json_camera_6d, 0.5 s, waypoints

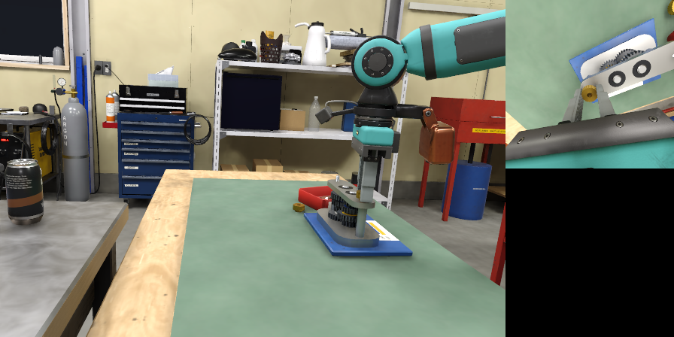R 200 44 697, -5 98 21, 9 -20 98, 25. Camera 1098, 5 -98 -21
{"arm": {"position": [0.200, 0.044, 0.697], "rotation": [-0.994, -0.071, 0.079, 0.091, -0.202, 0.975], "gripper": 0.025}}

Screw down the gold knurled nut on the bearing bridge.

{"arm": {"position": [0.201, 0.044, 0.697], "rotation": [-0.981, -0.088, 0.171, 0.186, -0.194, 0.963], "gripper": 0.036}}
